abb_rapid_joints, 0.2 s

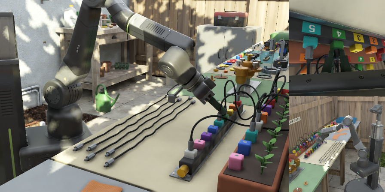R joints 51 33 77 40 33 -56, 487 -487 70, 68 -28 -68, 38 93 0, 12. Torso joints 265. Base. Camera -136 -1300 405, 38 88 -28, 92 -39 1
MoveAbsJ [51.4,33.3,76.6,40.5,33.3,-56.4], vmax, fine, tool0;
g_MoveTo 11.9;
Set_torso [265.1];
Set_base [0.0,0.0,0.0];

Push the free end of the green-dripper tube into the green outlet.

MoveAbsJ [51.4,33.4,76.6,40.9,33.3,-56.8], vmax, fine, tool0;
g_MoveTo 23.1;
Set_base [0.0,0.1,0.0];
